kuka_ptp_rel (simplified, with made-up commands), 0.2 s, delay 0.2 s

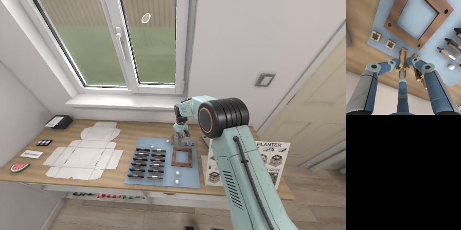R joints -19 48 78 -4 47 -70, 554 195 111, 1 0 -100, -2 100 0, 20, tips 0 -18 147, 16 7 150, -17 7 151. Torso joints 284. Base. Camera 54 215 790, 73 5 -69, 6 -100 0

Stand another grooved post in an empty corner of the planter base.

PTP_REL {A1 -0.04, A2 -0.66, A3 0.11, A4 0.03, A5 0.53, A6 0.00}
GRIP(4.7)
